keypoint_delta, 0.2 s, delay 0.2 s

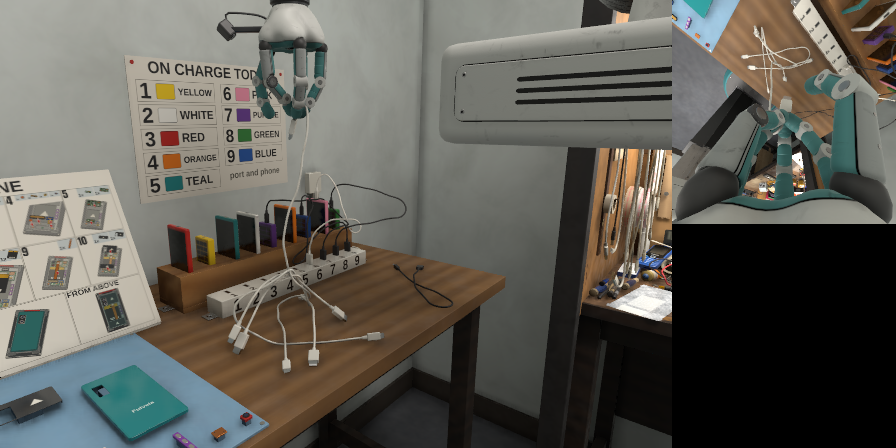R -67 -15 733, 1 100 0, 78 -1 62, 0, tips 0 -4 143, 48 -16 147, 4 6 145, -5 9 147, -9 -2 147. Base. Camera 354, 0 23 97, 100 1 0

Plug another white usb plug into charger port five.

R500500500496500497503500503t500520483i500500500m491489491r506487492l514503492 B500500500
